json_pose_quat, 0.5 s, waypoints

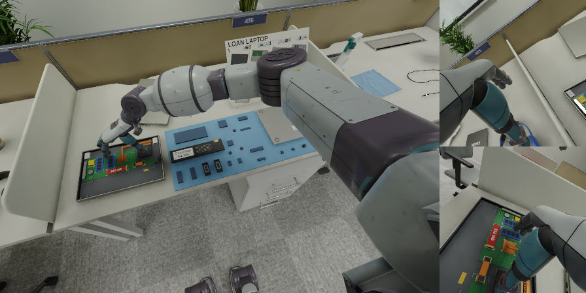R 645 242 801, -12 7 -99, 15 99 5, 119, tips 21 -14 152, 30 130 153, 5 130 154. L 641 580 1021, 0 0 -100, -100 0 0, 119, tips 21 13 152, 30 -130 154, 6 -130 154. Base. Head -17 58. Camera 180 -20 1434, 51 -15 -85, -29 -96 0
{"right": {"position": [0.645, 0.242, 0.801], "rotation": [0.061, -0.072, -0.995, -0.030], "gripper": 0.119, "thumb": [0.021, -0.014, 0.152], "index": [0.030, 0.130, 0.153], "middle": [0.005, 0.130, 0.154]}, "left": {"position": [0.641, 0.580, 1.021], "rotation": [0.000, -0.707, 0.707, 0.000], "gripper": 0.119, "thumb": [0.021, 0.013, 0.152], "index": [0.030, -0.130, 0.154], "middle": [0.006, -0.130, 0.154]}, "base": [0.000, 0.000, 0.000], "head": [-0.290, 1.009]}

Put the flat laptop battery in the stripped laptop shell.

{"right": {"position": [0.637, 0.196, 0.808], "rotation": [0.050, -0.181, -0.982, -0.029], "gripper": 0.094, "thumb": [0.022, 0.003, 0.153], "index": [0.030, 0.113, 0.155], "middle": [0.006, 0.117, 0.154]}}
